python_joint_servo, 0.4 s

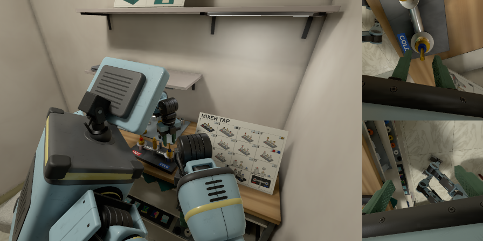R joints 157 72 -83 135 -52 110 -59, 299 -301 219, 0 0 -100, -77 -63 0, 110. L joints 133 26 -82 108 -76 98 -8, 443 73 141, 0 0 -100, 100 -2 0, 38. Torso joints 337. Base. Camera 99 -544 687, 48 72 -51, 83 -55 1
right.servo_j([2.734, 1.259, -1.442, 2.352, -0.910, 1.912, -1.032])
right.gripper.move(0.110)
left.servo_j([2.329, 0.457, -1.439, 1.888, -1.326, 1.716, -0.134])
left.gripper.move(0.038)
torso.move(0.337)
base.move(0.000, 0.000, 0.000)

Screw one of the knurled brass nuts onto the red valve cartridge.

right.servo_j([2.737, 1.257, -1.441, 2.351, -0.907, 1.914, -1.030])
left.servo_j([2.365, 0.569, -1.453, 1.908, -1.297, 1.730, 0.036])
left.gripper.move(0.058)
torso.move(0.336)
